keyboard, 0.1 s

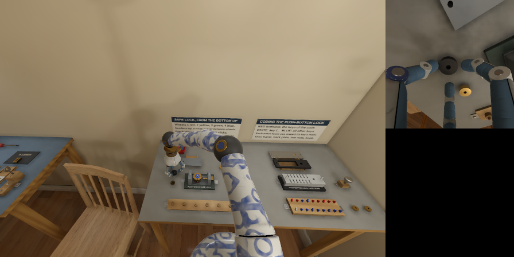R -109 771 545, 1 100 0, 47 0 -88, 42, tips 0 -29 146, 25 14 146, -25 14 147. Base. Camera 804, 0 64 77, 100 0 0

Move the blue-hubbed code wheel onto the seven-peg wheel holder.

> d1 r15 s1 e1
